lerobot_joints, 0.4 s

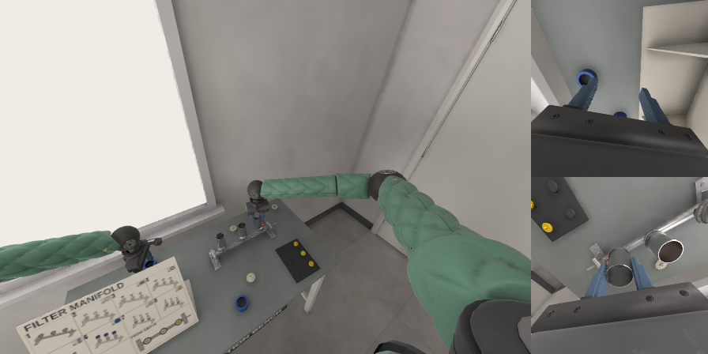R joints 70 39 -94 97 71 -76 61, 759 -150 981, 0 0 -100, 0 100 0, 39. L joints 82 58 -118 106 -106 58 -38, 667 367 938, 0 0 -100, -100 4 0, 73. Torso joints 935. Base. Camera 151 -21 1710, 78 -22 -59, -27 -96 0
{"right_j1.pos": 69.8, "right_j2.pos": 39.2, "right_j3.pos": -93.9, "right_j4.pos": 97.4, "right_j5.pos": 71.5, "right_j6.pos": -75.7, "right_j7.pos": 61.1, "right_grip.pos": 36, "left_j1.pos": 81.7, "left_j2.pos": 57.9, "left_j3.pos": -117.6, "left_j4.pos": 106.2, "left_j5.pos": -106.3, "left_j6.pos": 58.3, "left_j7.pos": -38.3, "left_grip.pos": 67, "t1.pos": 935.3, "forward.pos": 0.0, "left.pos": 0.0, "turn_left.pos": 0.0}

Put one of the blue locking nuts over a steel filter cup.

{"right_j1.pos": 70.2, "right_j2.pos": 39.3, "right_j3.pos": -93.7, "right_j4.pos": 93.0, "right_j5.pos": 72.8, "right_j6.pos": -74.7, "right_j7.pos": 56.5, "right_grip.pos": 27, "left_j1.pos": 78.9, "left_j2.pos": 64.5, "left_j3.pos": -117.0, "left_j4.pos": 103.3, "left_j5.pos": -105.7, "left_j6.pos": 55.2, "left_j7.pos": -30.3, "left_grip.pos": 67, "t1.pos": 935.4, "forward.pos": 0.0, "left.pos": 0.0, "turn_left.pos": 0.0}
